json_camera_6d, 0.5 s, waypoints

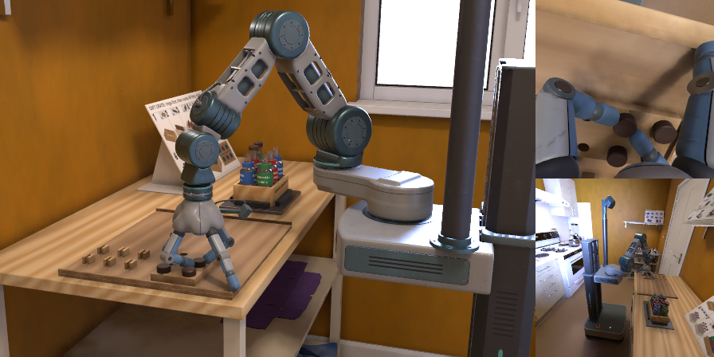R -143 193 1351, -2 97 24, -76 15 -64, 25, tips 0 -22 127, 120 0 141, 0 22 127, -122 0 140. Base. Camera 1331, 1 -97 -25
{"arm": {"position": [-0.143, 0.193, 1.351], "rotation": [0.653, 0.193, -0.732, -0.757, 0.147, -0.636], "gripper": 0.025, "thumb": [0.000, -0.022, 0.127], "index": [0.120, 0.000, 0.141], "middle": [0.000, 0.022, 0.127], "ring": [-0.122, 0.000, 0.140]}, "base": [0.000, 0.000, 0.000]}

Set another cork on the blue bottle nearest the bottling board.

{"arm": {"position": [-0.143, 0.188, 1.350], "rotation": [0.655, 0.191, -0.731, -0.756, 0.141, -0.640], "gripper": 0.010, "thumb": [0.000, -0.019, 0.125], "index": [0.108, 0.000, 0.150], "middle": [0.000, 0.017, 0.123], "ring": [-0.109, 0.000, 0.150]}, "base": [0.000, 0.000, 0.000]}
